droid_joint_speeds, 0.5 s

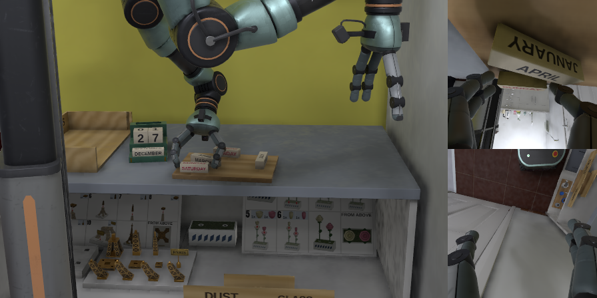R joints 15 -10 100 -10 -115 -92, 482 -188 288, 0 0 -100, 0 100 0, 126, tips 0 -75 146, 12 74 147, -12 74 147. L joints 6 25 35 61 -87 120, 246 340 35, -30 -66 -69, 93 -37 -4, 80, tips 0 49 145, 12 -48 147, -12 -48 147. Torso joints 945. Base. Camera 21 -1159 519, 19 94 -29, 98 -20 -1

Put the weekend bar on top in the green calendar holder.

[0.00, 0.00, 0.00, 0.00, 0.00, 0.00, 0.00, 0.000, 0.000, 0.000, 0.000, 0.000, 0.000, 0.000, 0.000, 0.000, 0.01, 0.00, -0.02, 0.00, 0.00, -0.01, 0.44, 0.000, -0.011, 0.000, 0.000, 0.010, 0.000, 0.000, 0.009, 0.000, 0.000, 0.000, 0.000, 0.000]
